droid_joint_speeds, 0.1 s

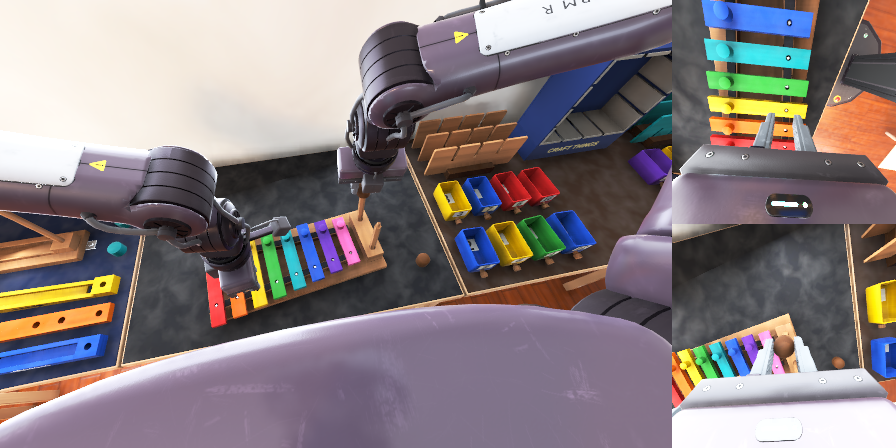R joints 123 35 -119 124 -68 3 3, 438 -132 934, 24 -3 -97, -13 -99 0, 28. L joints 115 33 -122 135 -63 3 -75, 315 119 862, 0 0 -100, -99 -14 0, 26. Torso joints 675. Base. Camera 120 -13 1369, 49 -9 -87, -19 -98 0

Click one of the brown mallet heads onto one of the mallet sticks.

[0.00, 0.00, 0.00, 0.00, 0.00, 0.00, 0.00, 1.00, 0.00, 0.00, 0.00, 0.00, 0.00, 0.00, 0.00, 0.77, 0.000, 0.000, 0.000, 0.00]
